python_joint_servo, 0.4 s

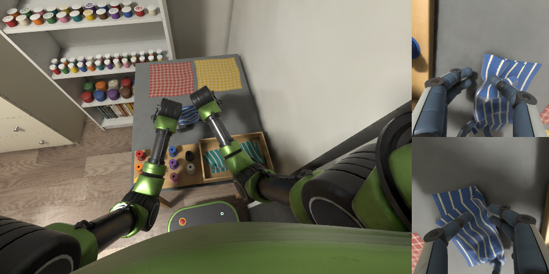R joints -18 12 93 -19 -70 -151, 585 -92 36, 0 -1 -100, -98 18 0, 30, tips 0 -24 146, 12 23 147, -12 23 147. L joints -23 10 96 -21 -72 -148, 557 55 37, 0 0 -100, 99 14 0, 30, tips 0 24 146, 12 -22 147, -12 -23 147. Torso joints 603. Base. Camera 95 -12 808, 43 -8 -90, -18 -98 0
right.servo_j([-0.318, 0.214, 1.625, -0.336, -1.221, -2.632])
right.gripper.move(0.030)
right.move_thumb(0.000, -0.024, 0.146)
right.move_index(0.012, 0.023, 0.147)
right.move_middle(-0.012, 0.023, 0.147)
left.servo_j([-0.409, 0.173, 1.680, -0.361, -1.250, -2.587])
left.gripper.move(0.030)
left.move_thumb(0.000, 0.024, 0.146)
left.move_index(0.012, -0.022, 0.147)
left.move_middle(-0.012, -0.023, 0.147)
torso.move(0.603)
base.move(0.000, 0.000, 0.000)

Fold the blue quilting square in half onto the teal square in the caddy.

right.servo_j([-0.318, 0.225, 1.695, -0.328, -1.299, -2.660])
right.gripper.move(0.029)
right.move_index(0.012, 0.022, 0.147)
right.move_middle(-0.012, 0.022, 0.147)
left.servo_j([-0.405, 0.196, 1.758, -0.348, -1.343, -2.627])
left.move_thumb(0.000, 0.025, 0.146)
left.move_index(0.012, -0.023, 0.147)
